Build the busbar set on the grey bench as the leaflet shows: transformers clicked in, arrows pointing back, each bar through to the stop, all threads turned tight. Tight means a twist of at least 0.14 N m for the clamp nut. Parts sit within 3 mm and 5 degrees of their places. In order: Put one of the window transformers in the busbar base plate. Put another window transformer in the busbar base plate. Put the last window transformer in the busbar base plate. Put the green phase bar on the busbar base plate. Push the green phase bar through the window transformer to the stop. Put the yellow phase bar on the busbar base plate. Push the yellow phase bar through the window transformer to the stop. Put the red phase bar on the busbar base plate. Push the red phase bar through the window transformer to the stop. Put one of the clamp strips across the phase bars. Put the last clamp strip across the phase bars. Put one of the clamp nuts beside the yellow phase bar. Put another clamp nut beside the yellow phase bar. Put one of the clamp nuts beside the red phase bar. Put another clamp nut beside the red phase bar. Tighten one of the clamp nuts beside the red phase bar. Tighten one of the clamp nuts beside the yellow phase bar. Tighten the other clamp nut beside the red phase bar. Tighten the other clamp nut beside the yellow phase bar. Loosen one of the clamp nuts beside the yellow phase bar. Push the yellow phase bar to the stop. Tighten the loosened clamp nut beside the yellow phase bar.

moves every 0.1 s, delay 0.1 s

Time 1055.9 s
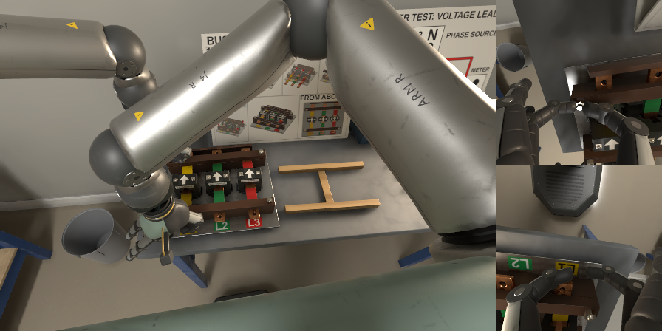C556 R457640301500600500405499468016t500483629i523602629m500516631r477603629e517532326 L446634348500600500599500487007t500514629i523422645m500489631r477422645e396528304 E491556

L501500499500506500500
L501500499500506500500
L501500499500506500500
L501500499500507500500
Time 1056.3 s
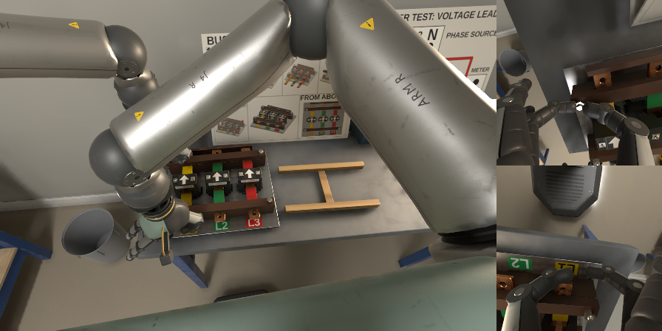C556 R457640301500600500405500468016t500483629i523602629m500516631r477603629e517532326 L446634348500600500598500478007t500514629i523422645m500489631r477422645e396527305 E491556

L501500499501507500500
L501500499501507500500
L501500499500507500500
L501500499500507500500
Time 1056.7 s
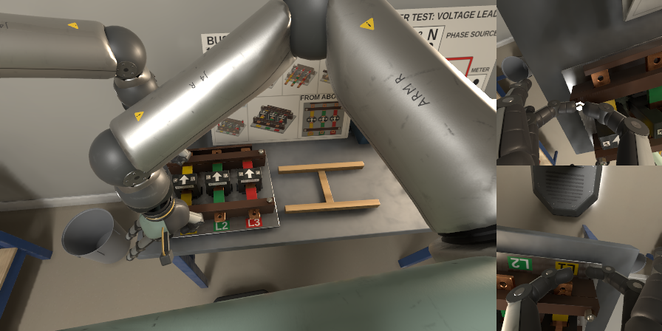C556 R457640301499600500405499468016t500483629i523602629m500516631r477603629e517532326 L446634348500600500595500468007t500514629i523422645m500489631r477422645e396527304 E491556

R501499500500500500500 L501499499500499500500
L501499499500497500500
R501499500t500500501
hold
